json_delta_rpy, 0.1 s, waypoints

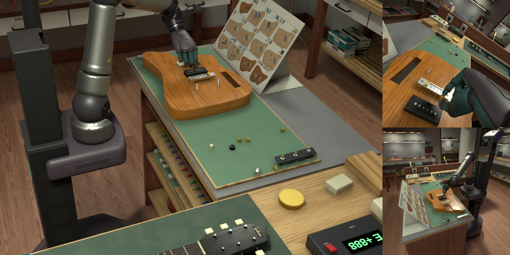R 470 141 963, 16 -11 -98, 0 -99 11, 3, tips 15 33 125, 16 58 126, 7 44 68, -10 41 61, -21 40 55. Base. Camera -184 -1321 1831, 33 74 -58, 92 -39 2

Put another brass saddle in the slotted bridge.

{"arm": {"position": {"x": -4.2, "y": -22.7, "z": -5.1}, "rotation": {"roll": -0.5, "pitch": -0.2, "yaw": -1.4}, "grip": 0.00, "thumb": {"thumb_x": 0.8, "thumb_y": 6.8, "thumb_z": -1.7}, "index": {"index_x": 0.4, "index_y": -5.7, "index_z": -1.1}, "middle": {"middle_x": -0.1, "middle_y": -0.1, "middle_z": 0.6}, "ring": {"ring_x": -0.4, "ring_y": -0.6, "ring_z": 0.4}, "little": {"little_x": 0.3, "little_y": 0.1, "little_z": 0.1}}, "base": {"forward": -0.4, "left": -0.3, "turn_left": 0.0}}
